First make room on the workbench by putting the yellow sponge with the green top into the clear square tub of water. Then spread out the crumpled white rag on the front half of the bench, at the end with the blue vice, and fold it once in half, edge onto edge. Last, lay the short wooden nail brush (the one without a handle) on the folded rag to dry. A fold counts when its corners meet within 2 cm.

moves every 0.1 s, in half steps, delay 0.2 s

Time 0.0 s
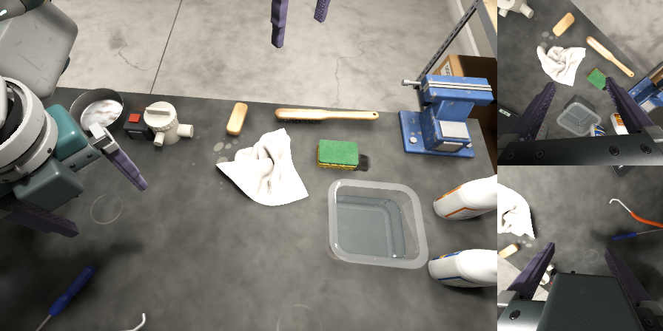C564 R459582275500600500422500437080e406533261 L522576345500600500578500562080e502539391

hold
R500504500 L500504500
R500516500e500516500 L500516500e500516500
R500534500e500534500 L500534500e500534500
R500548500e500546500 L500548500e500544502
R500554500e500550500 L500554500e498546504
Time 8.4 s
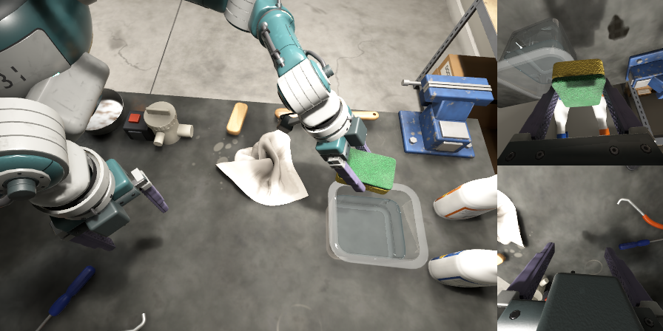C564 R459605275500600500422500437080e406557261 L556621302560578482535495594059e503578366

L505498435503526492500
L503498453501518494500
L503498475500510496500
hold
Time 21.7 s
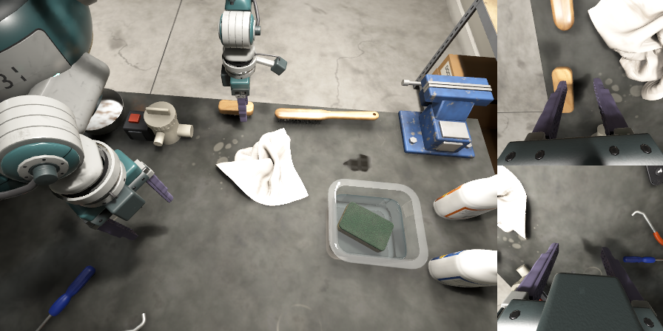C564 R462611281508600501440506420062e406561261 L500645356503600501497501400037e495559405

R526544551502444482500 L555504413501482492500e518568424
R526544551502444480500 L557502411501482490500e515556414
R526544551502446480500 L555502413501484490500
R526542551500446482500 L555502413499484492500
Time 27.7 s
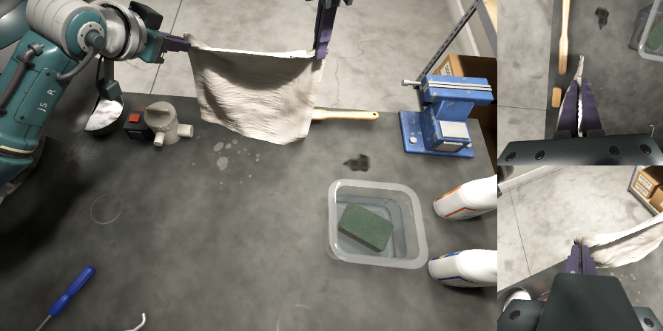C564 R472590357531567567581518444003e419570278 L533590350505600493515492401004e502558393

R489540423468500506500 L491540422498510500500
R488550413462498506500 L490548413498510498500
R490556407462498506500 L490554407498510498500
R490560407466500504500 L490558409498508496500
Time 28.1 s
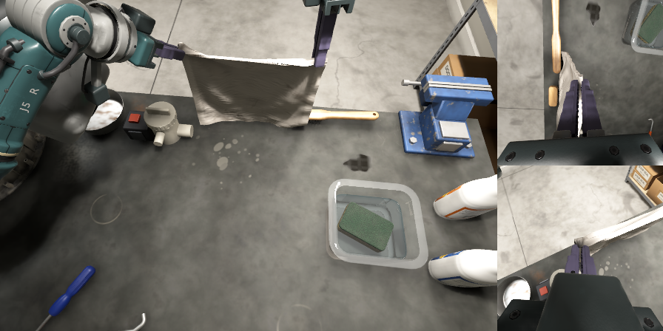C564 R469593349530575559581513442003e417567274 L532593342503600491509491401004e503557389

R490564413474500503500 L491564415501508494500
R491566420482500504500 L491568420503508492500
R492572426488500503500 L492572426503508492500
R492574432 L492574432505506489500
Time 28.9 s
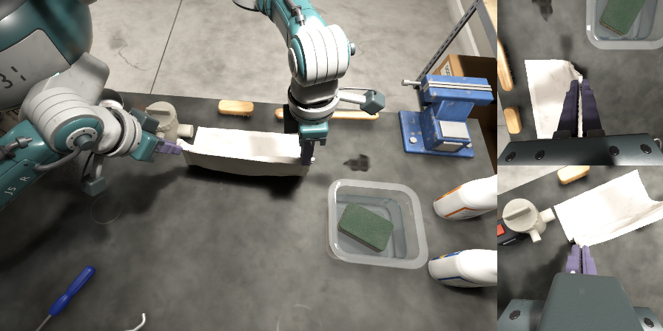C564 R466621315525590536581501441003e405574263 L528621308511599495498495400004e505568363

R494566448498500500500 L494564448501504488500e480520448
R495558454498500500500 L495558454499504488500
R497554458 L497554458497504488500
R495554458498500500500 L495556458494504487500
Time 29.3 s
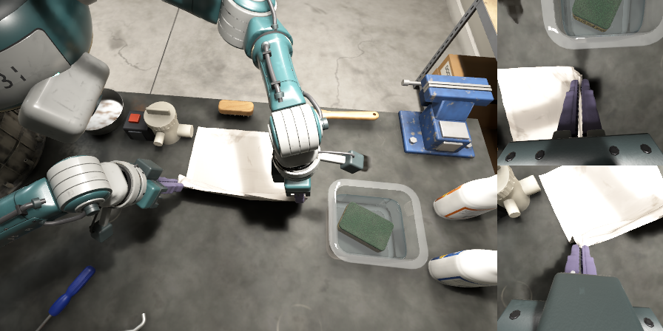C564 R464636302525590535581501441003e397581260 L527636295519598498493499400004e500574350

R495554458 L495556458494504487500
R496552460 L496554460495504489500
R496546464 L496546464495504489500
R497536472 L497538472497502490500
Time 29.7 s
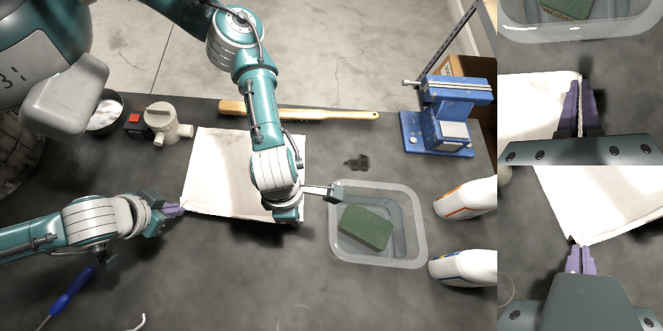C564 R463647293525590535581501441003e394585261 L526648286527596495490497401004e495579342

R498520484 L500520484
R501508494498500500500
hold
L500500502
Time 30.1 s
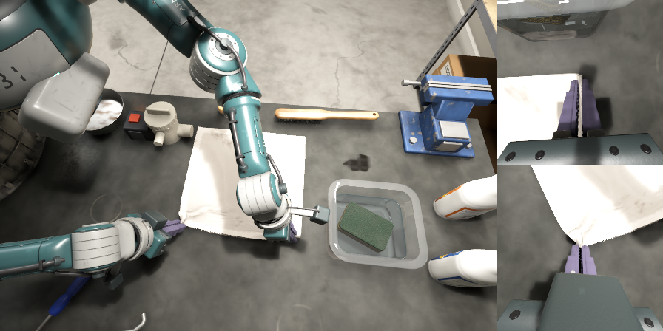C564 R462655287525590535581500441003e394588262 L525656280533594492489496401004e489582335

hold
hold
L500500500
R500500500500500500529 L500500500500500500528
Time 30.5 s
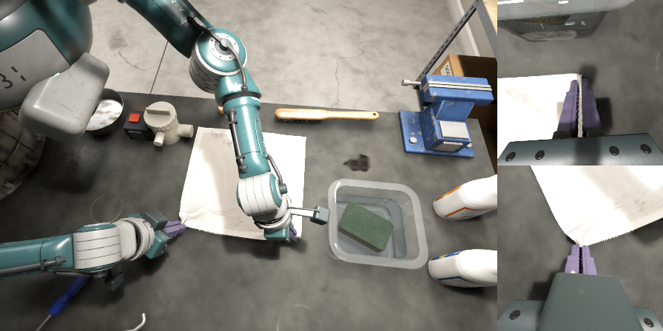C564 R463655287525591534581500441003e394588262 L525656281533594492489496401004e489582336

hold
hold
hold
hold
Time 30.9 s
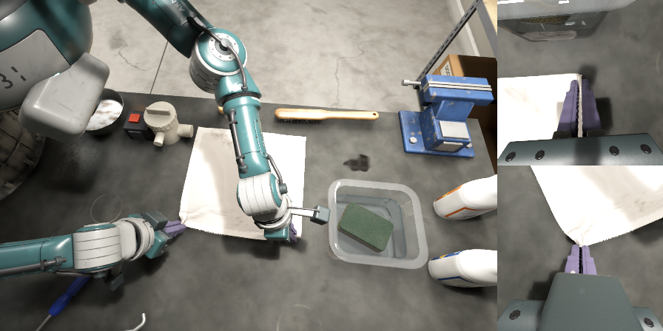C564 R463655287525591534581500441003e394588262 L525656281533594492489496401004e489582336

hold
hold
hold
hold
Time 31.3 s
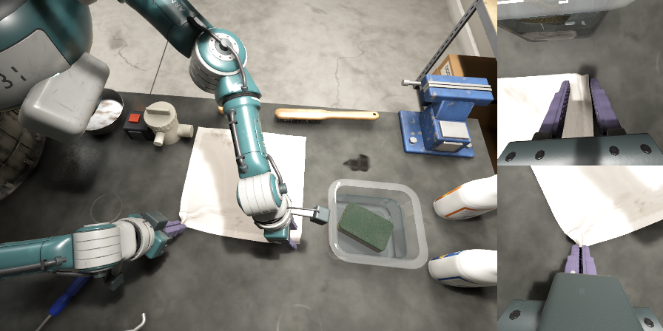C564 R463655287525591534581500441006e394588262 L525656281533594492489496401032e489582336

hold
R498494500 L500496500
R498478496500502500500 L496480500
R497466492498506502500e494476483 L494464501
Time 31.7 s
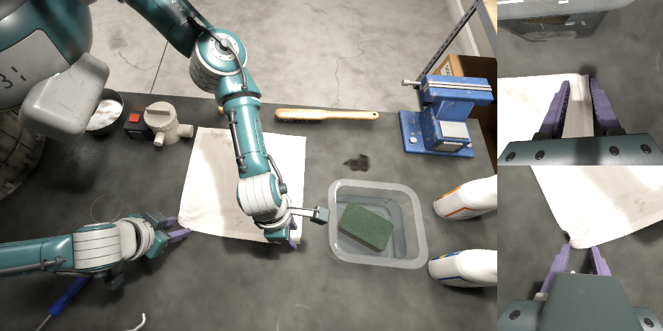C564 R463655287525591534581500441032e394588262 L525656281533594492489496401032e489583336

R497468492497520508500 L494466501500500498500
R500478496494536515500 L496476500502500496500
R502490500492548519500 L498488500502500496500
R502496502490552521500 L500494500502500496500
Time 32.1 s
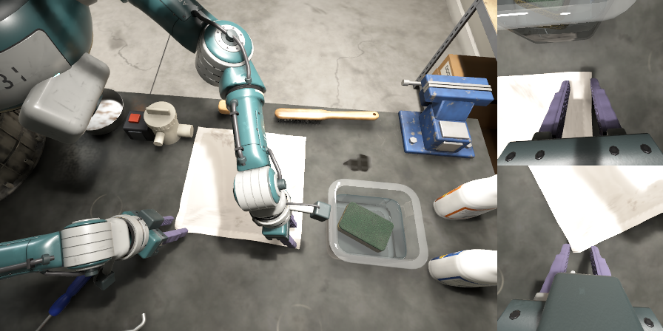C564 R462650286525592531577501436032e393584259 L524650281534594492489496401032e492581338

R502498502491554523500 L500494500502500496500
R502498502490554521500 L500494498502500496500
R502498502490554521500 L500496498501500494500
R500496504490554521500 L500496500503500494500
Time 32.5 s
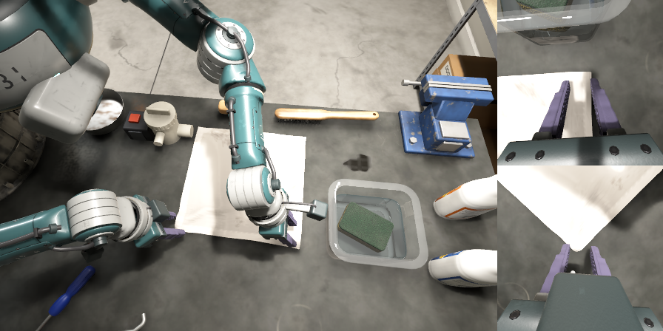C564 R462648286519597517548506412032e398582261 L524648281537593493489497401032e492580338

R500496504492554521500 L500494500
R500496502492550519500 L500494500502500496500
R500498502494538515500 L500496500
R500498504495526511500
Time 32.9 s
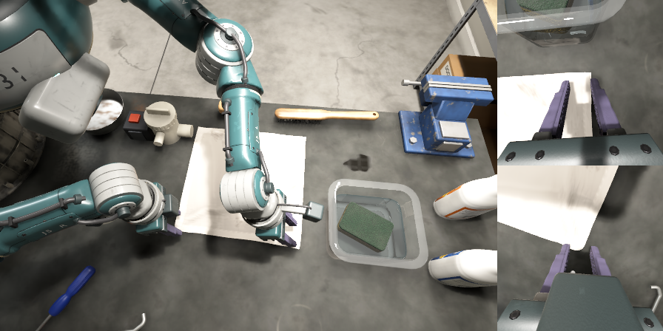C564 R462648287508600504510504401032e405581266 L524647280540592495488499401032e492580337

R500500502499512506500 L500500500500498498500
R500500500500504502500
L498500500500500500500
hold
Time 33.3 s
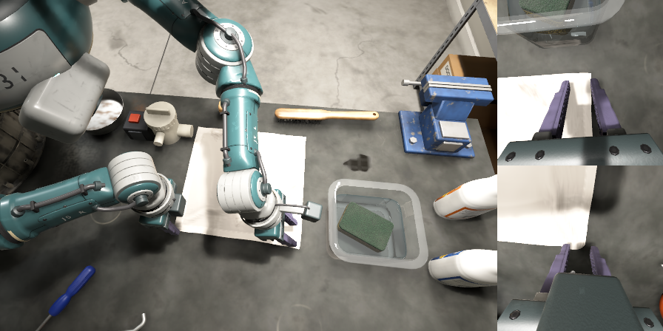C564 R463647287500600500489500401032e410580270 L524646281542591495489500401032e492580337

hold
R502516500500502500500 L501514494500502496500
R502532498500504500500 L503530488499506490500
R502540498500506500500 L502540484499506488500
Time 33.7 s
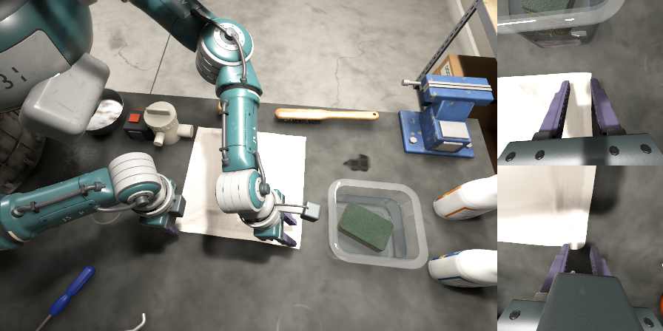C564 R463647287500600500489500401032e410580270 L524646281542591495489500401032e492580337

R502540498500506500500 L500540486499506490500
R504536500 L501534490499504494500
R502526500 L500528496500502496500
R500514500 L500516498
